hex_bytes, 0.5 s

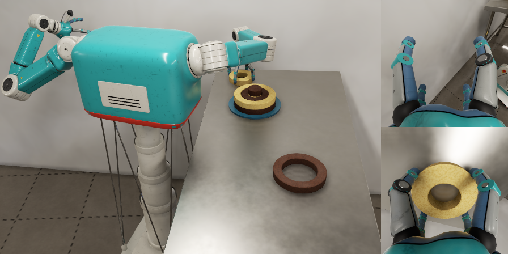R 186 938 1765, 0 100 -1, -85 1 53, 113, tips 0 -63 124, 63 0 123, 0 63 123, -63 0 123. L -557 673 1760, 54 55 64, 84 -29 -47, 126, tips 0 73 123, 73 0 123, 0 -73 123, -73 0 123. Base. Camera 962, -4 57 82, 100 7 0

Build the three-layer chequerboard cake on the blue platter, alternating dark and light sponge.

94C6E65527F180274A38E8008008007FD80080D800800800800800800800800800800800800000800800800800800800800800800800800800800800800
